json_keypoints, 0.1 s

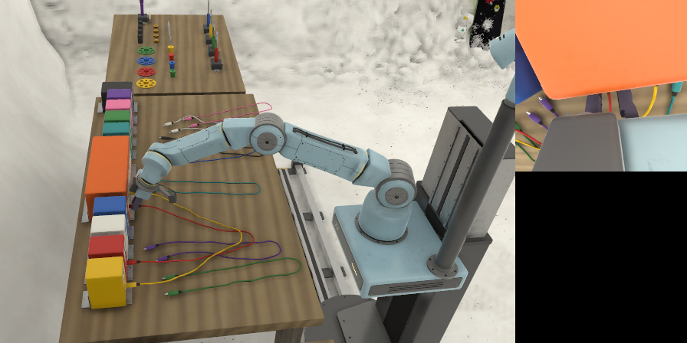R 820 -146 53, 43 -1 -90, -1 -100 0, 18. Base. Camera 719 1063 1138, -18 -77 -62, -98 17 7
{"arm": {"points": [768.6, -145.1, 161.8, 819.8, -127.0, 53.1, 819.5, -164.9, 53.3]}, "base": [0.0, 0.0, 0.000]}

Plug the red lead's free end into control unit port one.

{"arm": {"points": [768.2, -145.5, 162.6, 819.2, -123.5, 53.8, 818.8, -169.1, 53.9]}}
